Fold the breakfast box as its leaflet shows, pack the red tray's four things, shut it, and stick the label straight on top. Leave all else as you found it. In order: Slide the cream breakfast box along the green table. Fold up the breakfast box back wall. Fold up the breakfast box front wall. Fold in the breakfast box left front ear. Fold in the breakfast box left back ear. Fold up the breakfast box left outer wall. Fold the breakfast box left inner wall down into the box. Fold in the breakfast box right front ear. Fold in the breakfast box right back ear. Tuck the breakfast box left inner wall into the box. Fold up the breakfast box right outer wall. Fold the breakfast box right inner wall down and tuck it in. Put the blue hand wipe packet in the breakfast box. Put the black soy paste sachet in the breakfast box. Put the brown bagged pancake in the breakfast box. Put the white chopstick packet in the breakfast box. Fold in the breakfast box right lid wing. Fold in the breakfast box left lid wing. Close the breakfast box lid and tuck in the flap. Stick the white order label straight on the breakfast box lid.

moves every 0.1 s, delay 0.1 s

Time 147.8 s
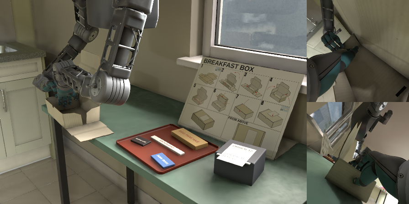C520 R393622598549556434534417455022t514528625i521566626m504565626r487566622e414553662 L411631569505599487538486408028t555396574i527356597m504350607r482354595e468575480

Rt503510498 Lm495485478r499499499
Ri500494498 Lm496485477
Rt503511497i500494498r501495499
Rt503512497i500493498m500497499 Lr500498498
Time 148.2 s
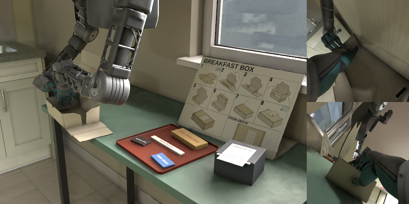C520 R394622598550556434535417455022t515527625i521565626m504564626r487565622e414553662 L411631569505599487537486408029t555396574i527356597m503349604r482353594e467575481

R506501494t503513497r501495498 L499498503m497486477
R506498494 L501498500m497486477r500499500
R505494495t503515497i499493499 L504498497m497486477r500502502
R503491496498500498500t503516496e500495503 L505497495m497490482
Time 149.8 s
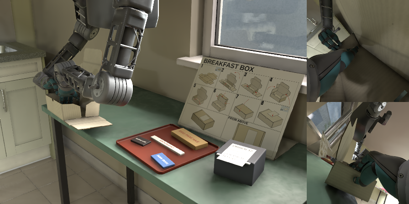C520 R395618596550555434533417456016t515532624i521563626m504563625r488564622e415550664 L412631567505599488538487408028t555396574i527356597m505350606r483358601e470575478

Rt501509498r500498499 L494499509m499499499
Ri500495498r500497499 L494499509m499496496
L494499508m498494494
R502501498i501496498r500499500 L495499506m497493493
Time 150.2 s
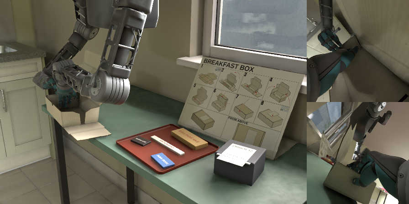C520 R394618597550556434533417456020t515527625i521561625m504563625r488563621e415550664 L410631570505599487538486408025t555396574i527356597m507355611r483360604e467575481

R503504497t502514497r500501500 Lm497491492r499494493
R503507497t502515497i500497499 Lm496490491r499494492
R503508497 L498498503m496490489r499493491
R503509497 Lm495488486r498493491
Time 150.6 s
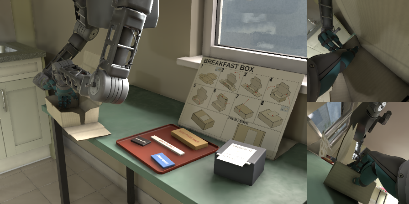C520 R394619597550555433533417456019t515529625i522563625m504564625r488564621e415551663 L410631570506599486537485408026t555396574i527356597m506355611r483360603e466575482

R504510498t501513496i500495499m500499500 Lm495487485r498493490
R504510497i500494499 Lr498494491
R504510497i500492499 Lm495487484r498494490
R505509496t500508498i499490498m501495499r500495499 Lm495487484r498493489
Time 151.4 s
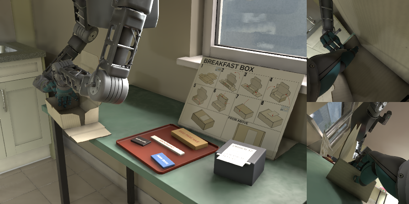C520 R394622597550555433534417456017t516536623i521569627m504567627r487569623e414553661 L410631570506599485537484409027t555396574i527356597m505352608r483357597e466575482

Rt499501501i499483495m500491496r501490497 Lm495486480r498493491
Rt499500501i499482495m500491496r501489497 Lm495485480r499493492
Rt499499501m500491496r501489497 Lr499494493
Rt499499501i499482494m500491496 Lm495485480r499494494
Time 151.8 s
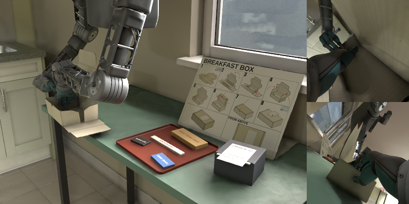C520 R393622598550556434534417456016t515533624i521565626m504564625r487565622e414553661 L410632570507599485537484409027t555396574i527356597m505351604r482355595e466575482

Rr501492497
Rr501495498 Lm495485480r499496496
Rm501498499r501497498 Lm495485479r499496497
Ri500491497m501499500r501499499 Lm495485479r499497497
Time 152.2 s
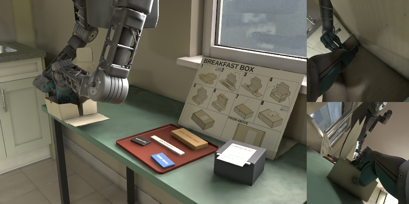C520 R394623598550556434534417456015t515528625i520559624m504559623r488559620e414553661 L410631570506599485537484409028t555396574i527356597m504349603r482353593e466575482

Rt500507499m501500501r500500499 Lm495486481
Ri500492498m500501501r500501500 L498495505m495486480r499498498
Ri500493498m500502501 L498495504m495486481r499497497
Rt501507498i500493498m499503501r500501501 L499495502m496485477r500498498
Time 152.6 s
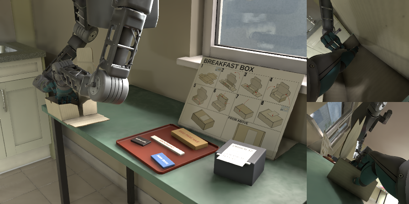C520 R393623598550556434534417455016t515529625i521560625m505560624r488560620e414553661 L410631570506599485537484409029t555396574i527356597m504348605r481352594e466575482

Ri500493498r500501501 L500495501m496485476r501500500
Rt501507498i500493498m500502500r500501501 L502495499m496486479
R506503495t500508499i500493498m500501500r500501500 L503495498m497487478r501503504
R505501496r500501500 L504493496r500503503
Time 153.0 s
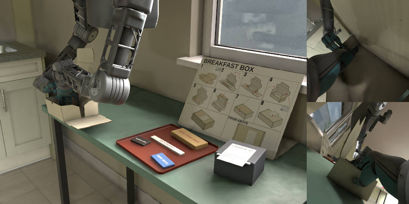C520 R394623597550556434534417456017t515530624i521561625m504562625r488562622e414553661 L411631569506599486537485408031t555396574i527356597m503344599r482352594e467575481

R503498498t501507499 L505491493m498490483r500503503
R502495499i500495499r499501500 L506485485501501500500m498493489
R500492500 L507480476501502500500m500496494
R499489500i499497500 L508475467501503501500m501499499
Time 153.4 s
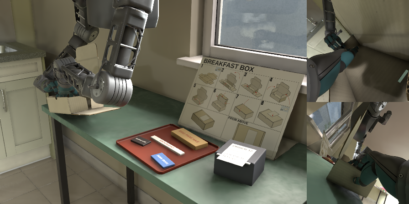C520 R395621597551555433533416456015t514531624i522560625m504563625r487565622e415553662 L414626564505599487536486408035t555396574i527356597m501335584r482355597e470574476

R499487500i499498499 L509475461500504500500m503506511
R500487500i499498499 L510478457501503500500m503508514
R499488501i500498499r501499500e499491507 L510483455502502501500
R500492500i500498499 L511490455503502501500m501505508
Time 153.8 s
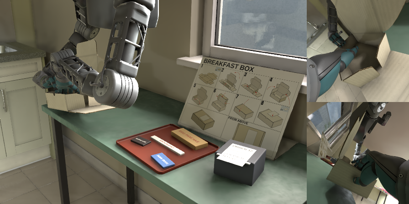C520 R394616597550555433533416456016t514531624i521561625m504563625r487565622e415550664 L417615547504599488532488406033t555396574i527356597m504341594r482355597e475570461

R500496500t503506499r501498499 L511495457503501501500
Ri499498499 L509498466502500500500
Rr500499500 L506500478502500500500m500502502
Rt501505499 L502500491
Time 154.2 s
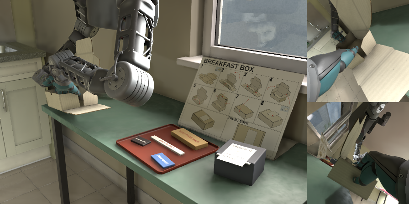C520 R394614597550555433533416456016t516532624i521563625m504563625r488563621e415548666 L422613530502600493531492405031t555396574i527356597m504345600r482355597e486562446

Rt501504499
Rt500504499i500496499 Lm500501501
Rt500503499
hold
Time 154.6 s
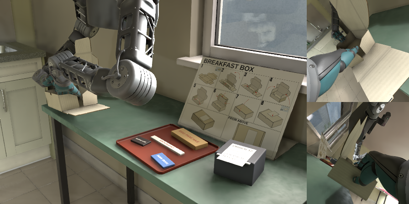C520 R394614597550555433533416456016t516532624i520564625m504563625r488563622e415548666 L422613529502600493531493405030t555396574i527356597m504347602r482355597e487561444

Rt500503499
Rt500503499 L499501501
R500499499i501496499
Rt500503499
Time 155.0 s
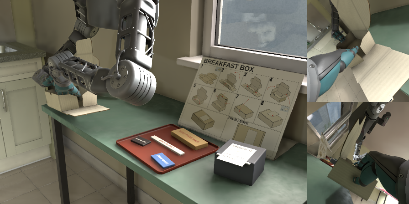C520 R394614597550555433533416456016t515531624i521563625m504563625r488563622e415548666 L422613529502600493531493405029t555396574i527356597m504347602r482355597e487561444

hold
Rt500502499
Rt500502500
R500498500 L500498500
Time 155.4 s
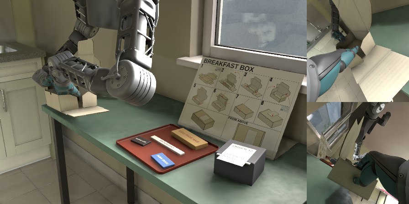C520 R394614597550555433533416456017t515531624i522563625m504563625r488563622e415548666 L422613529502600493531493405029t555396574i527356597m504347602r482355597e487561444

R500492500i499496499e500491500 L500491500e498491499
R500484500e499483500 L499484500e498482499
R500482500e500481499 L499482500e499480500
R500486500e500486499 L500487500e500485501
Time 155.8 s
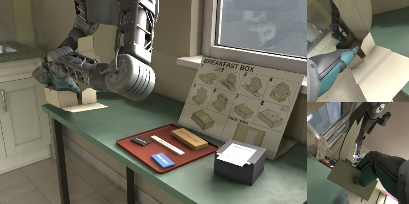C520 R394609597550555433533416456017t515530624i521563625m504563625r488563622e415544666 L422608529502600493531493405029t555396574i527356597m504347602r482355597e487557444

L501494500
Ri500497500
hold
Rt501504499
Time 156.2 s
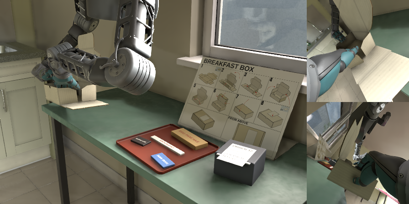C520 R394607597550555433533416456018t514530624i521563626m504563625r488563622e415540666 L422606529502600493531493405029t555396574i527356597m504347602r482355597e487553444

hold
Rt502504499
Rt501500500i500501500
Rt512506500i500510501m500506502r500501500
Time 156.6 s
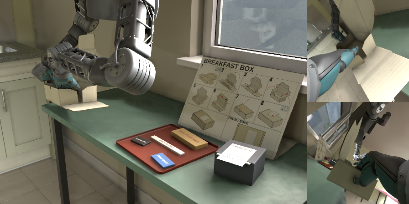C520 R394607597550555433533416456018t515530624i521563626m504563625r488563622e415540666 L422606529502600493531493405029t555396574i527356597m504347602r482355597e487553444

Rt537522492i502538497m499530506r499515503
Rt549541478i504558486m500560498r497535502
Rt538554462i505564472m500570484r496563487
Rt505555456i503538480m501557474r496559479
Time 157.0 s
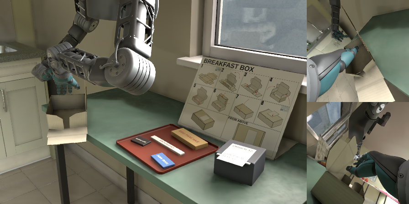C520 R394607597551555433533416457037t560557612i524611620m503608629r486589625e415540666 L422606529502600493531493405029t555396574i527356597m504347602r482355597e487553444

Rt494536469i502521483r498538480
Rt488519485m501513488
Rt493506496m500505494r500508492
Ri500502498r500506493 L498500500
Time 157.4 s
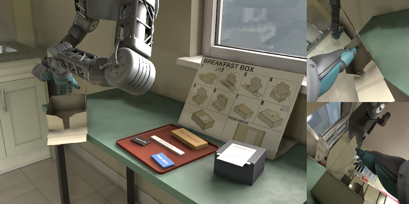C520 R394607597551554433533416457029t559603574i527642598m504651604r483639604e415540666 L422606529502600493531493405029t555396574i527356597m504347602r482355597e487553444

L491502498500502500500
L481505495500505500500
Rt499500500i500501499 L467508492501509500500
Ri500501498 L458511490501512500500
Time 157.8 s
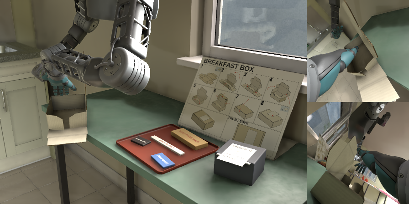C520 R395607597551554433533416457029t556604574i527644597m504653602r483644598e415540666 L416607528502600493526493404029t555396574i527356597m504347602r482355597e483553444

L454512489501512500500
L454512490501512500500
Ri500501498 L454512489501513500500
Ri500501498 L455514489502512501500
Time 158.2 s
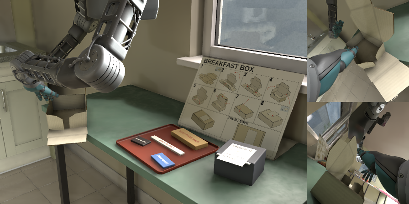C520 R394607597551555433533416457029t555604574i527642599m504653602r483644597e415540666 L396613523501600495508495400029t555396574i527356597m504347602r482355597e467552448

Ri500502497 L463520490503509501500
Ri500502497 L476529491503506500500
L490537492503502500500
L502540494504499500500
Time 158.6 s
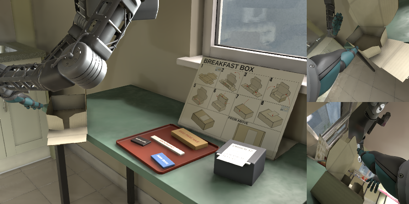C520 R394607597551555433533416457028t555604574i526641600m504653602r483644597e415540666 L382623519500600499496499400029t555396574i527356597m504347602r482355597e454552455

L513531498503498500500
L520518501502498501500
L521507502501498501500
L521502501500497500500
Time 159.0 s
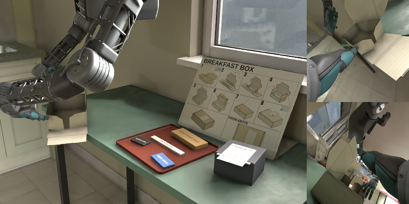C520 R394607597551555433533416457028t555604574i526641600m504653602r483644597e415540666 L388634518500600503499503400029t555396574i527356597m504347602r482355597e459556458

L519500500500495500500i500502502
L519500499500494500500i500500499
L520500499500494500500i500502501
L520500499500494500500i501499498
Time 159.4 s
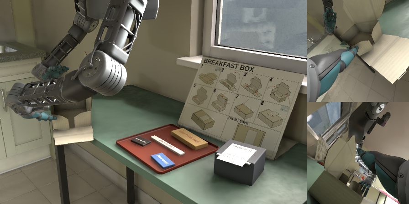C520 R394607597551554433533416457028t555604574i526641600m504653602r483644597e415540666 L397634518500600503507503400029t555396574i526358598m504347602r482355597e468557454

L520500500500494500500
L519500500500494500500i501498498
L519500501500493500500
L519500501500493500500
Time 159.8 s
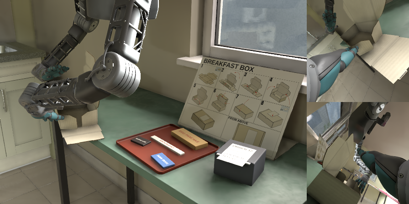C520 R394607597551554433533416457028t555604574i526641600m504653602r483644597e415540666 L405634518499600503516503401029t555396574i527357596m504347602r482355597e477557451

L520500501500493500500
L520500502500494500500i500500501
L519500503500494500500
L518500503500494500500
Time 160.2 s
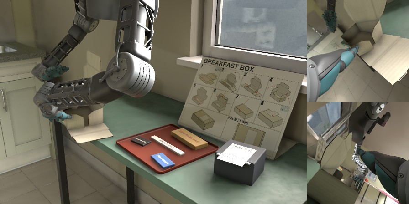C520 R394607597551554433533416457028t555604574i526641600m504653602r483644597e415540666 L414634519499600503526503403030t555396574i527356596m504347602r482355597e486557448

L515500502500495500500i500502502
L510500501500496500500i500503503
L505500500i500502502
Li501499498
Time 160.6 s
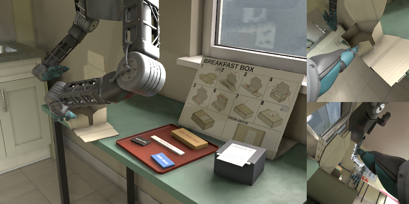C520 R394607597551554433533416457028t555604574i526641600m504653602r483644597e415540666 L419634520499600503533503406028t555396574i526358599m504347602r482355597e493556447

hold
hold
R501500499503500502500 L495500497500501500500i500499499
R503500498506499505500 L492500493500502500500
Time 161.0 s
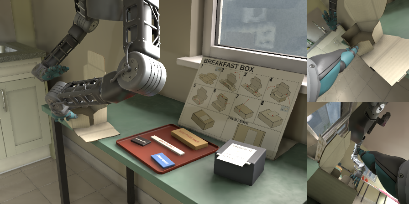C520 R394607596550555433533416456028t555604574i526641600m504653602r483644597e415540666 L419634520499600503533503405029t555396574i527357597m504347602r482355597e494556447

R504500497510499508500 L495498484498503499500
R505501496512499511500 L503496475495503498500
R506501495513498512500 L516494470492501498500
R506502495514498511500 L528492472491500497500
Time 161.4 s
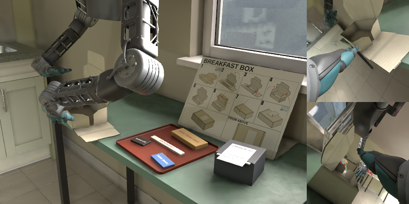C520 R396608595543571444545429445028t555604574i526641600m504653602r483644597e416534670 L419633512501600498529498404029t555396574i527357597m504347602r482355597e492554445

R507502495514499511500e496477512 L538491486493499497500
R507502495514499511500 L542491500494499498500
R507502496514498511500 L536493507496499499500
R506502496514498511500 L526496507498499499500
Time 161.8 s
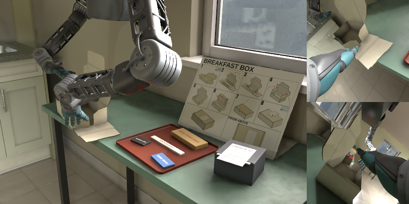C520 R399610594531587462556451433028t555604574i526641600m504653602r483644597e414525675 L435629507504599488530487405029t555396574i527357597m504347602r482355597e503547439

R505502495513498512500 L513498504
R506502495513498512500 L504499502
R506502494514499511500
R507503494514499511500
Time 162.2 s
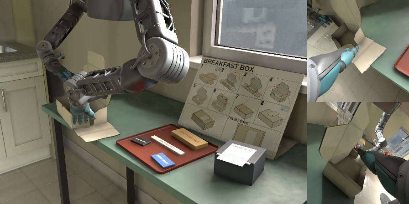C520 R401611593515597482565477427028t555604574i526641600m504653602r483644597e410517678 L440628508505599487530486406029t555396574i527357597m504347602r482355597e507545438

R507505494513498511500
R508508495513498511500
R510519494513499511500
R513530493512500511500
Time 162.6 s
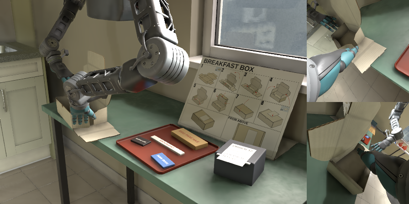C520 R403614591498600502568503427028t555604574i526641600m504653602r483644597e402513677 L440628508505599487530486406029t555396574i527357597m504347602r482355597e507546438

R511533493508500508500
R507530496504500505500
R502526499502500502500
R501523501 L500500501
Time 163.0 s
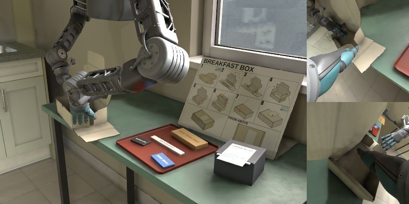C520 R407628589488598512567517428028t555604574i526641600m504653602r483644597e410528673 L440628508505599487530486406029t555396574i527357597m504347602r482355597e507546438

R500520501 L502500502499499500500
R499517502 L503500505
R499513502 L505500510500497500500
R499511502m500499502 L507500515501495500500
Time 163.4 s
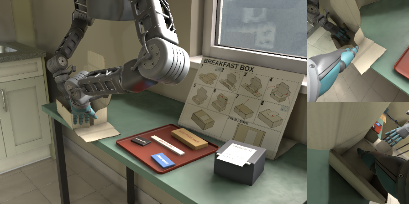C520 R407635589489599512567516427030t555604574i526642599m504656598r483644597e412534670 L441628510505599486532485406029t555396574i527357597m504347602r482355597e508546439

R500509502m500496505r500499501 L509500517500494500500
Ri500501498m500495507 L509500517500493500500
R500506501i500501498m499495506r499499502 L509500517500492500500
Rm499495507r499499502 L508499517500491500500
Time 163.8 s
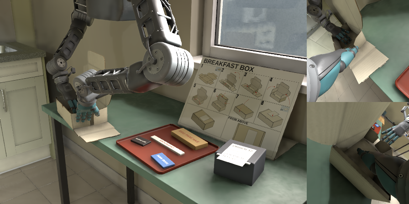C520 R406637589491599509567513427032t555604574i527643597m505658596r483645597e412534670 L445628517506599487541486410029t555396574i527357597m504347602r482355597e511548443

Ri500501498m499494508 L506499518500491501500
Ri500501497 L505499518500490500500m500499499
R501505501i500501497m499493509r499499501 L504500518500489500500
Ri500501497m499492509 L503500518500489500500
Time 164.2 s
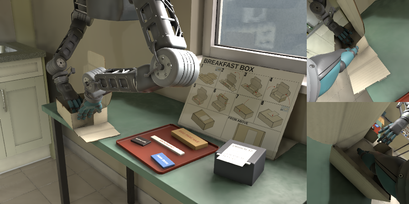C520 R406637589491599509567513427032t555604574i527643597m505658597r483645597e412534670 L447628526508599488553486417029t555396574i527357597m504347603r482355597e515552449

Ri500501496m499492510 L502500518500488500500
Ri500502495m499491510 L499499518500487500500r500500501
Ri500503494m499491511r499499502 L497499518500485500500t499500500
Ri499500500m498490511 L496500517499484500500r500499499
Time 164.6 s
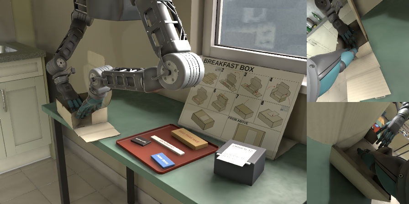C520 R406637589491599509567513427032t555604574i527645594m505658597r483645597e412534670 L447628534510599490568486428029t555396574i527357597m504347602r483356599e520556458

Ri500498503m498489512r499499501 L495500515499484500500r500501500
Ri500498504m498488513r499497503 L494500512500485500500t501500501e506506523
Ri500498503m499487514 L495500507500490500500r499497497
Ri500499502m499486514r500499500 Lt501500500r498497497
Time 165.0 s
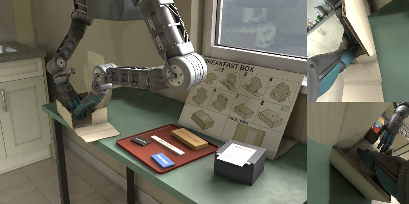C520 R407637589491599509567512427031t555604574i527644595m504657598r482644598e412534670 L445628541512599493583486445029t555396574i527357597m504347602r484358600e524560470

Rm499486514 L502499498r498497496
Rm499486514 L505496493500503500500r498498497
L509491486500507500500r498498497
Rm499484516 L511486480500510501500
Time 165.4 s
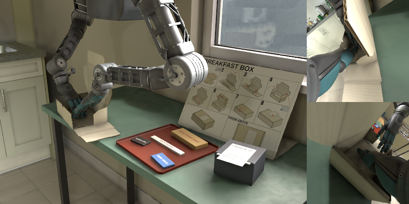C520 R407637589491599508567512427031t555604574i527643597m504656598r482644598e412534670 L446627539512599492582485444029t555396574i527357597m504347602r483355597e524559470

L510482477500511500500
Rm499485515 L508480477500510500500r499500500
Rm499485515r500501500 L506481480501510501500
L505485484502511502500r501501502
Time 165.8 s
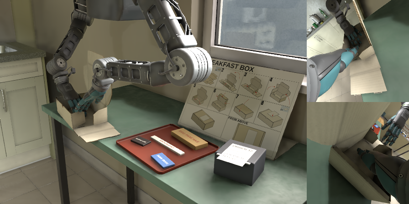C520 R407636589491599508567512427030t555604574i527643597m505656599r482644598e412534670 L450619530510599491572486432029t556396574i527357597m504347602r481354596e525553457

Rm499485516 L504494486504514502500
Rm498484516 L505502487506516503500
Rm498483517 L506505487506516504500
Rm498482518 L506506488506515505500
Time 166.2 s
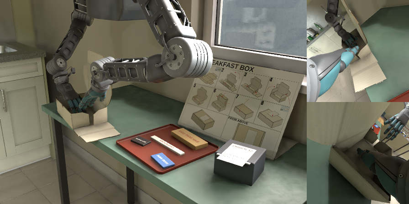C520 R407636589491599508567512427030t555604574i527643597m505656599r482645598e412534670 L451617524504600496556494418029t556396574i527357597m504346602r482355597e523545445

Rm498481518 L504505490506513504500
L503504492504509502500
Rm498481518 L501502496502504501500
Rm498481518
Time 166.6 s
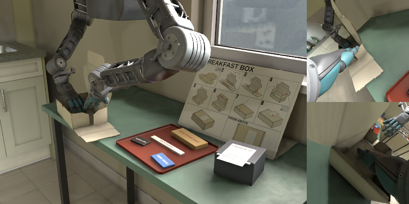C520 R407636588492599508567511427030t555604574i527643597m505655600r482645598e412534670 L453619520499600502542503409029t556396574i527357597m504346602r482355597e519538437

Rm498480518
hold
L503500500
Rm498480518 L511502501501499500500
Rm498480518 L522504503502497501500
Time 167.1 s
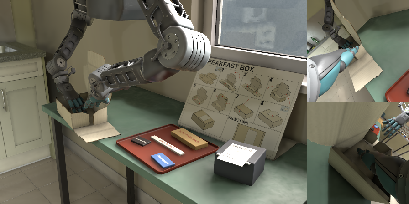C520 R407636588492599508567511427030t555604574i527643597m505654601r482645598e412534670 L454619520498600503543503410029t556396574i527357597m504346602r482355597e519538437

L535507506503494501500
Rm498479518 L543509508503492501500
L536510508499490499500
L524510510495489496500
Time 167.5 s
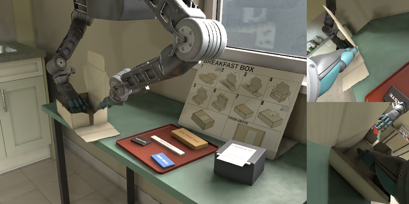C520 R407636588492599507567511427029t555604574i527643597m504654601r482645598e412534670 L469622523497600506551507414029t556396574i527357597m504346602r482355597e529532438

L513511511492488494500
L507511511490488493500
L502509510490489493500
L497507508492491494500
